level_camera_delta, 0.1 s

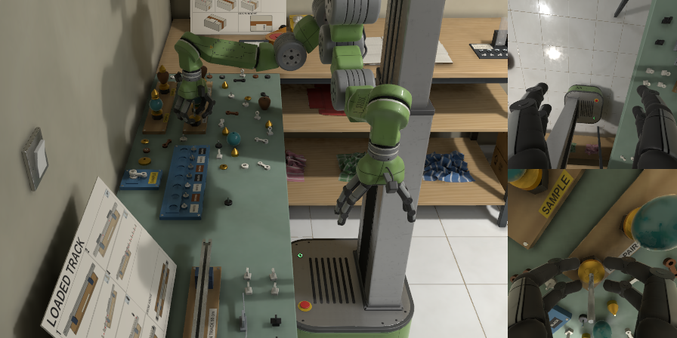R -198 986 1770, 0 100 1, 73 -1 68, 30, tips 18 -23 130, 18 23 130, -18 23 130, -18 -23 131. L 252 807 1037, 0 100 0, -100 0 -7, 126, tips 18 74 147, 18 -74 147, -18 -74 147, -18 74 147. Base. Camera 1016, 0 56 83, 100 1 0

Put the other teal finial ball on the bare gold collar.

R500472500500500500515t500492500i500508500m500508500r500492499 L500500500500500500500 B500500500
